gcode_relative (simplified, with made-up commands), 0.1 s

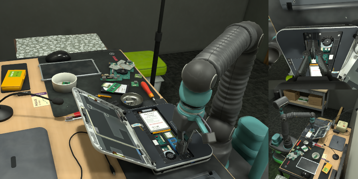R 416 210 38, 0 -1 -100, 100 -3 0, 0. Camera 805 661 575, -38 -76 -53, -91 40 8

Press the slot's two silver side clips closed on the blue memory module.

G91 G1 X0.0 Y0.0 Z1.0 A0.0 B0.0 C0.0 S1.0
